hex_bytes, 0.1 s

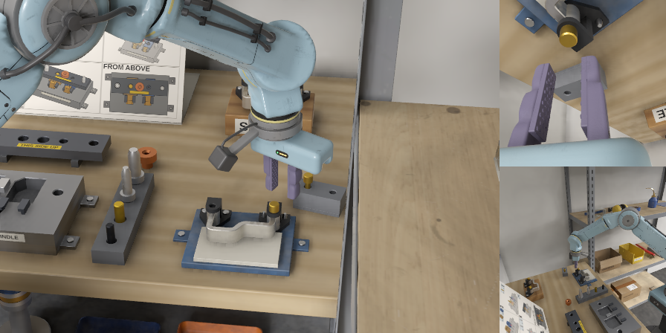R 40 637 938, 3 100 6, -82 -1 57, 24. Camera 719, 0 55 84, 100 -1 0

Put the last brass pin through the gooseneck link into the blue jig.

7387F78087F6843777AC4
